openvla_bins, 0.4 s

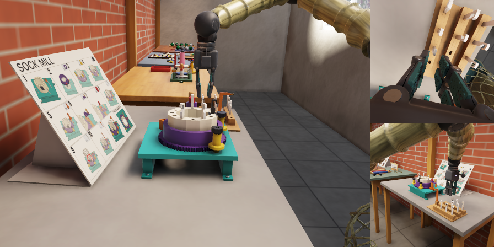R 68 -114 1143, -2 95 30, 100 3 -1, 23. Base. Camera 346, 3 -95 -30

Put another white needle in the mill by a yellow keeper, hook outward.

127 158 137 128 128 128 46 128 128 128
